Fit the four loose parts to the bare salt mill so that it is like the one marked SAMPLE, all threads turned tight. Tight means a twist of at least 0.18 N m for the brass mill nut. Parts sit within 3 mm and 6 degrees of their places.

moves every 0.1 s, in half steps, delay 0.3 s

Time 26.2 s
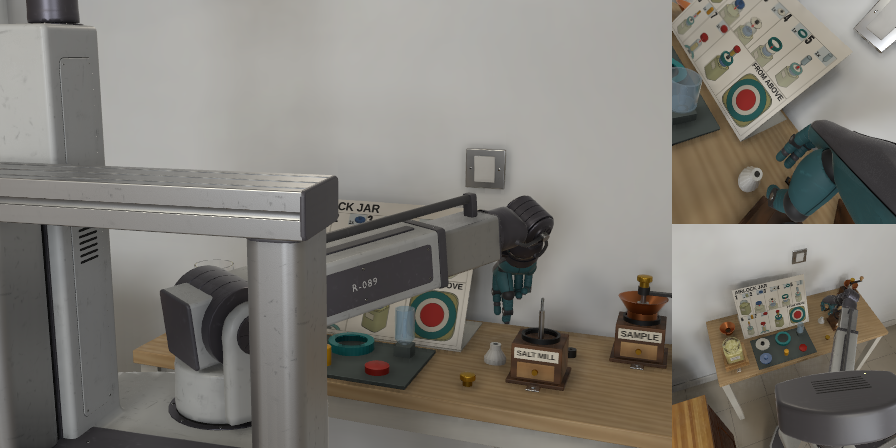C512 R580624630501600500493500600032t515524622i524571623m506571623r491531578l482532570e566577589

R501506502
hold
hold
R491516509
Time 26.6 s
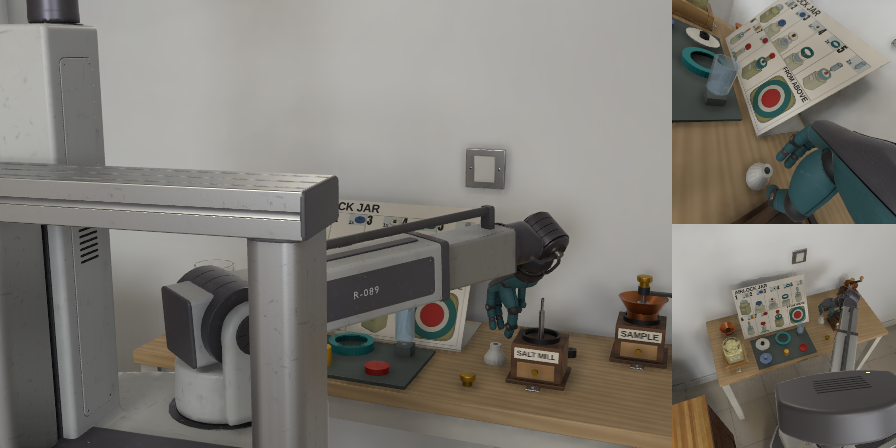C512 R580629630500600500472500596032t515524622i524571623m506571623r491531578l482532570e570581591

R483534514498500501500
R485542513
R493542507
R500526503
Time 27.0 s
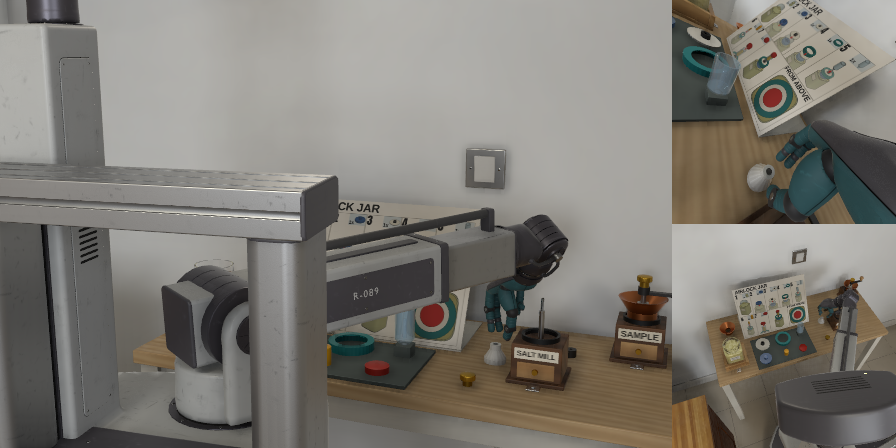C512 R578633632500600500472500596032t515524622i524571623m506571623r491531578l482532570e569584592

R500510500
hold
Rt500502500m500498500
R501500502t500505500i500497500m500494500
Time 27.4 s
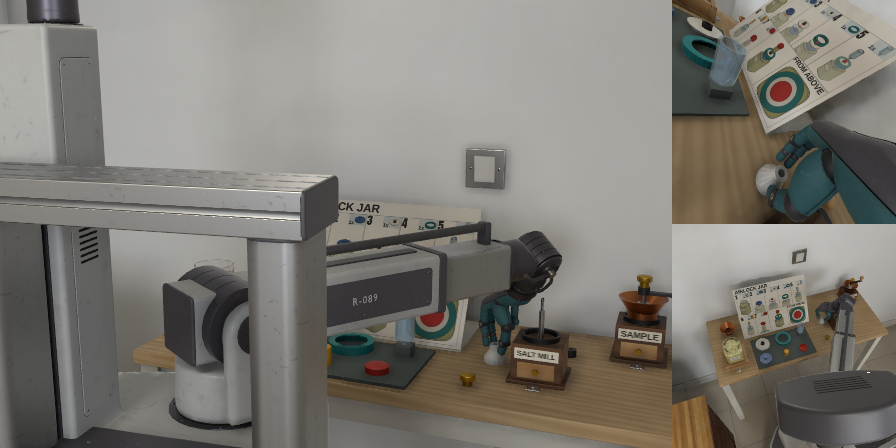C512 R577639632500600500472500596032t515524622i524571623m506571623r491531578l482532570e568589593

Rt500505500
Rt500505500i500497500m500494500
Rt500504500i500497500m500494500
Rt500504500i500497500m500494500
Rt500504500i500497500m500494500
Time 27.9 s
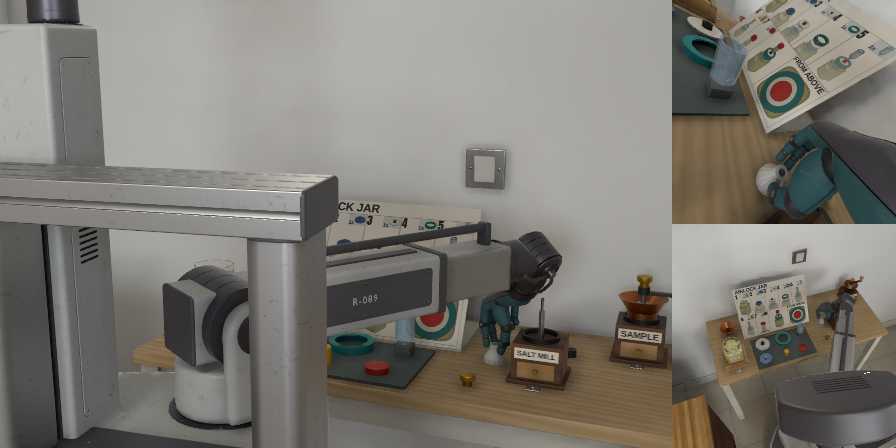C512 R577639632500600500472500596023t515529622i524568623m506565623r491531578l482532570e568589592

Rt500499500i500497500m500500499
Ri500497500
Ri500496500
Ri500496500
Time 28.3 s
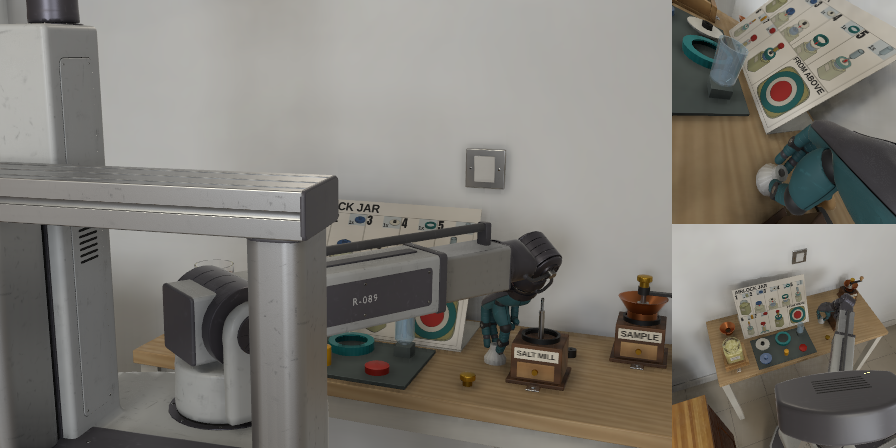C512 R577639632500600500472500596017t515531622i524565623m506561624r491531578l482532570e568589592

Ri500496499
Rt500501500i500496499
Rt500506499i500499500m500499500r500500499
Rt500508498m500498499r500499496l501500497
